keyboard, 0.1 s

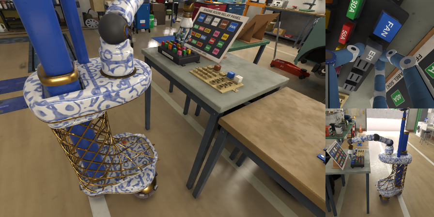R 168 324 1151, -1 100 0, 85 1 53, 15, tips 0 -35 145, 5 3 146, -5 3 146. Base. Camera 1254, 4 63 77, 100 -7 0

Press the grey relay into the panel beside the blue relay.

> d1 r1 z10 thumb 0 -6 3 index 6 4 7 middle -7 3 8
